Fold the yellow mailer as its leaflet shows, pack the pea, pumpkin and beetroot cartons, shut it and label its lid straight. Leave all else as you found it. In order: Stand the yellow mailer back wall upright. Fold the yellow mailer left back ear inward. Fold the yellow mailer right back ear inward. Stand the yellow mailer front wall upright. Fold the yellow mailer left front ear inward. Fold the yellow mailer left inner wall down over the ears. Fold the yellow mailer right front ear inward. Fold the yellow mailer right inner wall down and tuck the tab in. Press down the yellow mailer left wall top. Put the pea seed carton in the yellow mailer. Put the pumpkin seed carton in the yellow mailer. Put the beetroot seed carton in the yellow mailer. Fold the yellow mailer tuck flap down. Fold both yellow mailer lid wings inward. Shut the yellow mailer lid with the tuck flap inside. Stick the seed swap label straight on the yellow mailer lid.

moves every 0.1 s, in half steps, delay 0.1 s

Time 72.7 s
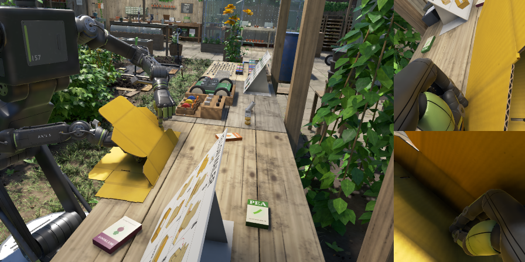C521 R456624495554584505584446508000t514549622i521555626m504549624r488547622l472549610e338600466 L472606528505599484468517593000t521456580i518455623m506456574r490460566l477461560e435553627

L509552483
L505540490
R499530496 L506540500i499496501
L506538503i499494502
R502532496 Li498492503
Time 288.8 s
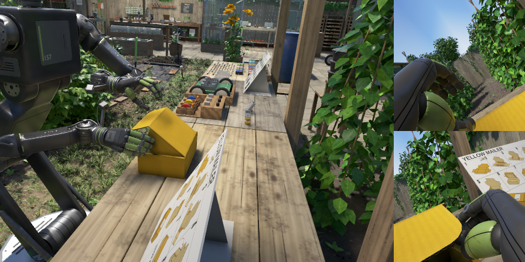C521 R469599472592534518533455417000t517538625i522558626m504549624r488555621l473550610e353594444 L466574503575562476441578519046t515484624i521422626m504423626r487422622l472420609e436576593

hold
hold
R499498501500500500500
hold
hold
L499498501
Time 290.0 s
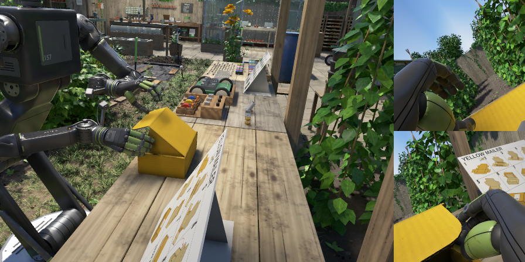C521 R469599472592534518532455417005t517536625i521560626m504550624r488556621l473551610e353594444 L466578503576562480440578516046t515484624i521422626m504423626r487422622l472420609e433579589

Rt498476499i500522498m500523501r500521501l499526500 L493514498500494500500
R499498501496498498500t499478500i500520500m500526501r500524501l500525500 L494508500
R499502501492496500500l500515499 L497502500
R499502501486492500500i500504500m500512500l501509499 Lt501502501
R499500501479492498500t500498500
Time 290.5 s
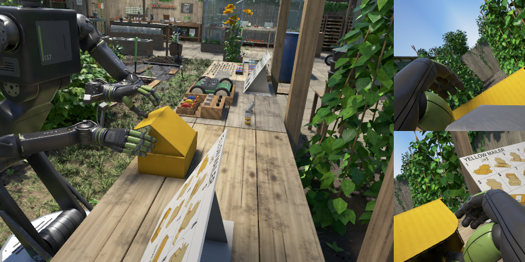C521 R469599472592534518534452419054t515512624i521583626m504578625r488581622l472581610e353594443 L465581502577562483440579514045t515482624i521422626m504423626r487422622l472420609e432580588

R483498502473490495500 Lt501503501
R463494505469488493500
R454490486466488493500
R459486459465488492500
R473484445466486496500
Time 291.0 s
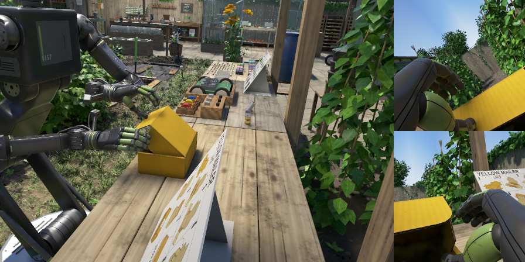C521 R462599471592535518539432437059t515510624i521584625m504583625r488584622l473585609e348590435 L465581502577562483440579514047t515484625i521422626m504423626r487422622l472420609e432580588

R485484449472488505500i500499500e486446433
R500486465476492515500 Lt500501500
R510490485478496526500 Lt500501499
R517490498481498532500
R518490502481498532500
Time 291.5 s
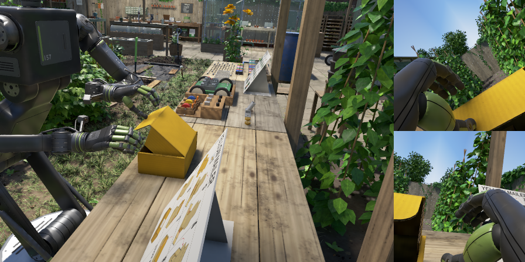C521 R460597460586548516551423461059t515510624i521583625m504584625r488584622l473585609e345578420 L465581502577562483440579514047t515484625i521422626m504423626r487422622l472420609e432580588

R520490501481496532500
R518492499481496532500 Lt499500500
R523492501481496532500
R530494502482492533500
R542492504485486534500 L499498501t500499500
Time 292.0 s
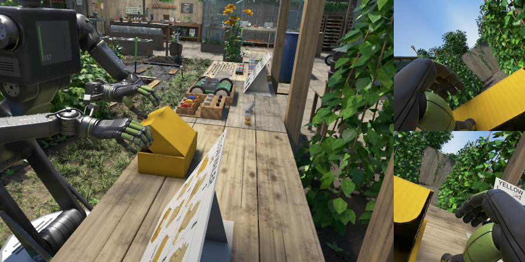C521 R466596459565576507575438477059t515510624i521583625m504584625r488584622l473585609e359568412 L465581502577562483440579514047t515484624i521422626m504423626r487422622l472420609e432580588

R554490504488482531500e577450482 L499498499
R558492506489478529500e578446487 L497498491
R555494506491478528500e574446494 L495498483
R548496507491476528500e569450501 L494498479
R541500511492474527500e565450505 L492498477t500500501
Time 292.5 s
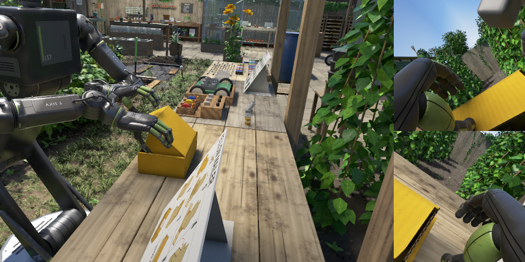C521 R478595459542590507591458496059t515510624i521583625m504584625r488584622l473585609e375557410 L464581500577562483440579514046t515483624i521422626m504423626r487422622l472420609e432581585

R539504512492474527500 L492498477
R538504511492474527500 L494498476
R536506512492472524500 L494498476
R534506512494470520500 L495498477e502498473
R529508511494468514500 L495498486t501501500e503496480
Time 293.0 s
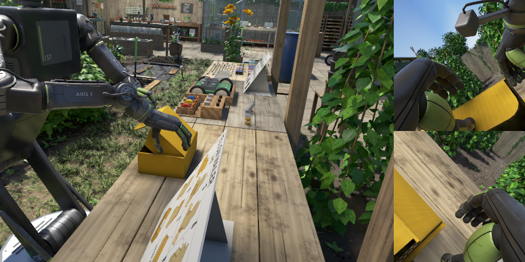C521 R489598461517598507596482522059t515510624i521583625m504584625r488584622l473585609e393544413 L463581492577562483440579514046t515483625i521422626m504423626r487422622l472420609e430582578

R525512509491466508500 L497498494
R522514512491464505500 Lt501502500
R519514512493464507500
R514508509496474504500
R504502504499488501500
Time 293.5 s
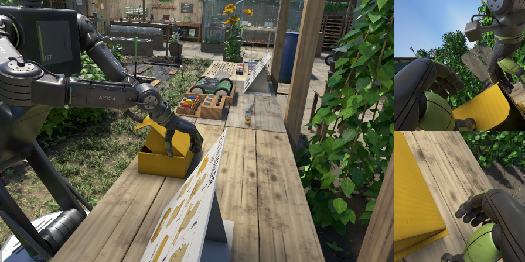C521 R496602463505600504585494552059t515510624i521583625m504584625r488584622l473585609e404542422 L463581490577562483440579514046t515484625i521422626m504423626r487422622l472420609e431581575

Lt500501499
L497498503
hold
hold
R500522508 L501500499
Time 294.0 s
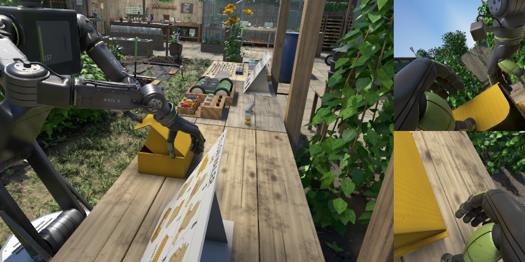C521 R497602463504600503582494556059t515510624i521583625m504584625r488584622l473585609e405542423 L462581490577562483440579514047t516484624i521422626m504423626r487422622l472420609e431581575

R500546511 L506500495
R497548514 L507500493500498500500
R493536513499498499500 L507502493t500500501
R485524514 L507508496
R481516512500500500500 L507510499t500500501
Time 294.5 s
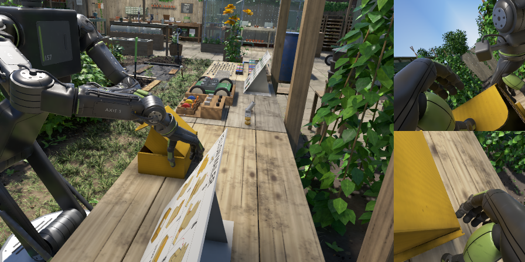C521 R496612466505600503582495557059t515510624i521583625m504584625r488584622l473585609e406547426 L464581488577562484439578513047t515484624i521422626m504423626r487422622l472420609e431581574

R487506507 L508512500
L510512502
R497500503 L510512502
L510510502
L506506500t500501500
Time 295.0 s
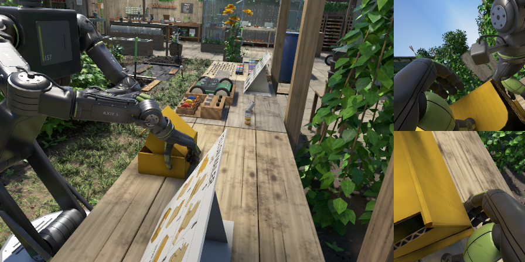C521 R494614467505600503582494557059t515510624i521584625m504584625r488584622l473585609e405548425 L466584488577562484440579513046t515483625i521422626m504423626r487422622l472420609e430581574

hold
hold
Ri500498501
R497498503
L506502500
L513504499
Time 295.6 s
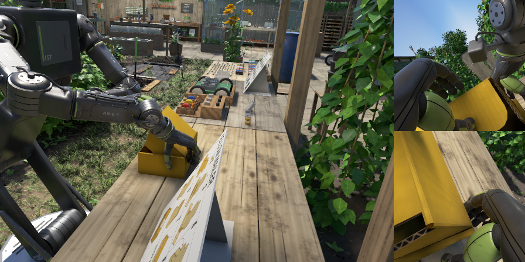C521 R494614467505600503582494557059t515510624i521584626m504584625r488584622l473585609e405549425 L467585488577562484439578513046t515483625i521422626m504423626r487422622l472420609e430582574

Ri500497500 L516506499t501502500
L516504499500498500500
L517504500499498501500
L516504499500500503500
Ri501497499 L510510499500500506500e506494500
